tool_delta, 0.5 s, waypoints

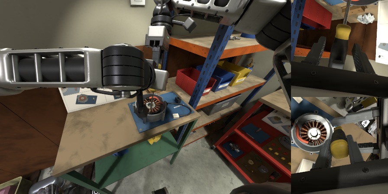R 37 153 321, -10 93 -35, -35 -36 -86, 29. L 32 182 305, 32 55 77, -93 0 38, 54. Base. Head -14 40. Camera 420, 0 65 76, 100 0 0

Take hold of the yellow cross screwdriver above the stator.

R500500500500500500490 L509507448501502518500 B500500500
